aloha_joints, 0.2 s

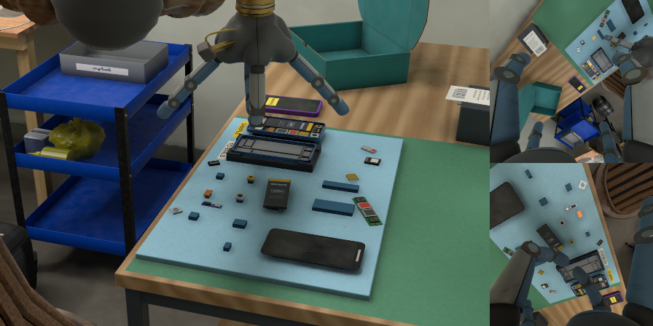R joints 23 87 -95 110 85 -87 -19, 578 30 128, 0 0 -100, -28 96 0, 16, tips 0 -19 162, 145 0 158, 0 17 161, -145 0 158. L joints -38 110 79 81 -108 -103 42, 739 284 449, 0 0 -100, 0 -100 0, 195, tips 0 110 179, 110 0 179, 0 -110 179, -110 0 179. Torso joints 338. Camera 794 -1040 629, -19 86 -47, 98 22 1
[-0.663, 1.918, 1.371, 1.422, -1.893, -1.805, 0.738, 1.00, 0.000, 0.110, 0.179, 0.110, 0.000, 0.179, 0.000, -0.110, 0.179, -0.110, 0.000, 0.179, 0.404, 1.525, -1.651, 1.917, 1.492, -1.513, -0.333, 0.08, 0.000, -0.019, 0.162, 0.145, 0.000, 0.158, 0.000, 0.017, 0.161, -0.145, 0.000, 0.158, 0.338]

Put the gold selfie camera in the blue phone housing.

[-0.663, 1.918, 1.371, 1.422, -1.893, -1.806, 0.738, 1.00, 0.000, 0.110, 0.179, 0.110, 0.000, 0.179, 0.000, -0.110, 0.179, -0.110, 0.000, 0.179, 0.404, 1.521, -1.654, 1.917, 1.488, -1.511, -0.325, 0.09, 0.000, -0.018, 0.163, 0.146, 0.000, 0.157, 0.000, 0.018, 0.162, -0.146, 0.000, 0.157, 0.338]
